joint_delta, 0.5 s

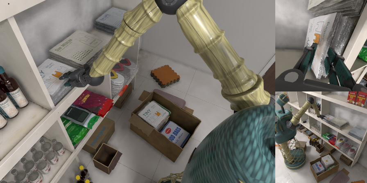R joints 131 -2 16 103 20 32 -114, 918 -41 1053, 84 10 -53, -53 -6 -85, 33. Torso joints 708. Camera 273 350 1782, 31 -57 -76, -83 -55 8

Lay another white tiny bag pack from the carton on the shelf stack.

R599522490587511430488565
